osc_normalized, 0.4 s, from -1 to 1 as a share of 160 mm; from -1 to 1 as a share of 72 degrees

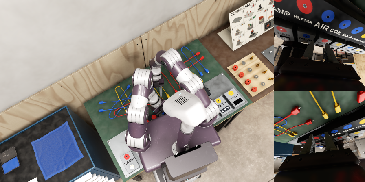R 340 -23 102, -56 19 -81, -28 -96 -3, 36. L 177 -21 111, -53 -28 -80, 41 -91 5, 36. Base. Camera -226 148 1554, 40 -3 -91, -34 -93 -12

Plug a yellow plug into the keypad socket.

[0.001, -0.056, -0.059, 0.005, 0.005, 0.000, 0.23, -0.020, -0.061, -0.004, 0.014, 0.000, -0.031, 0.23, 0.000, 0.000, -0.001]
